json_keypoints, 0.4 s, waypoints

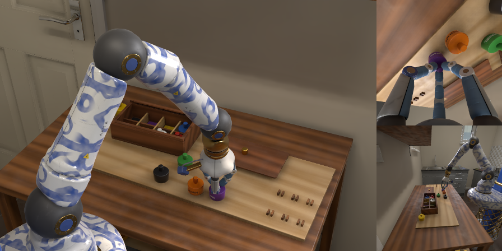R 466 -182 60, 25 8 -96, 93 27 26, 10, tips 0 -13 147, 12 7 148, -11 6 148. Base. Camera -532 -594 1050, 72 36 -60, 43 -90 -2
{"arm": {"points": [436.1, -191.0, 176.2, 452.4, -185.8, 56.5, 480.3, -177.6, 64.4], "thumb": [0.0, -13.0, 146.7], "index": [11.7, 7.0, 147.6], "middle": [-10.8, 6.3, 147.8]}, "base": [0.0, 0.0, 0.000]}

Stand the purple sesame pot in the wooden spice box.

{"arm": {"points": [437.6, -189.6, 188.1, 458.6, -183.0, 69.7, 477.1, -177.6, 75.0], "thumb": [0.0, -4.6, 142.4], "index": [-2.9, -0.8, 138.8], "middle": [3.4, -1.6, 138.9]}, "base": [0.1, -0.1, 0.000]}
